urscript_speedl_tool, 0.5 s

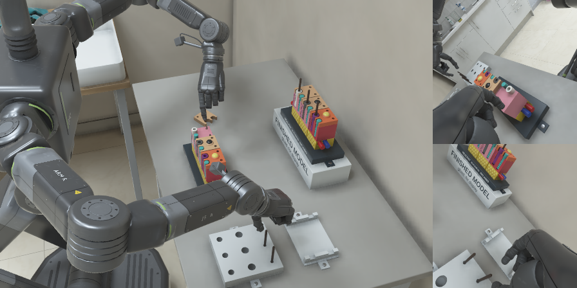R 115 913 713, 0 100 1, 81 -1 59, 17, tips 15 25 124, 15 69 126, 6 44 74, -10 40 66, -21 39 59. L -38 897 1139, 0 100 -1, 11 1 99, 54, tips 15 0 124, 15 -93 125, 6 -44 74, -10 -40 66, -22 -39 59. Base. Camera 1037, -1 68 73, 100 1 0

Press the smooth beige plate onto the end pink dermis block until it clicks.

speedl(in_tool([0.001, 0.000, 0.000, 0.00, 0.00, 0.00]), a=5) # right
rq_move(211) # right
set_thumb([0.000, 0.000, 0.000]) # right
set_index([0.000, 0.000, 0.000]) # right
set_middle([0.000, 0.000, 0.000]) # right
set_ring([0.000, 0.000, 0.000]) # right
set_little([0.000, 0.000, 0.000]) # right
speedl(in_tool([0.013, 0.138, 0.083, -0.03, 0.00, -1.12]), a=5) # left
rq_move(112) # left
set_thumb([0.000, 0.000, 0.000]) # left
set_index([0.000, 0.000, 0.000]) # left
set_middle([0.000, 0.000, 0.000]) # left
set_ring([0.000, 0.000, 0.000]) # left
set_little([0.000, 0.000, 0.000]) # left
set_base([0.000, 0.000, 0.000])
